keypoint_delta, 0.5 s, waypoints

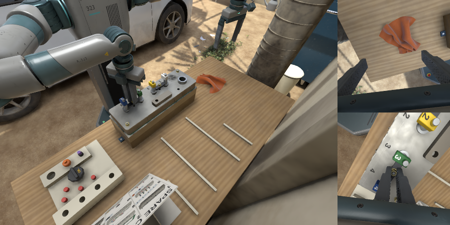R -148 506 459, 0 100 0, 93 0 -36, 12. L 315 442 829, 0 100 0, -83 0 -56, 128. Base. Camera 1482, 1 79 61, 100 -1 0

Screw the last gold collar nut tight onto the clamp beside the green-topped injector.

R500499499531500509470500492 L500500500 B500500500
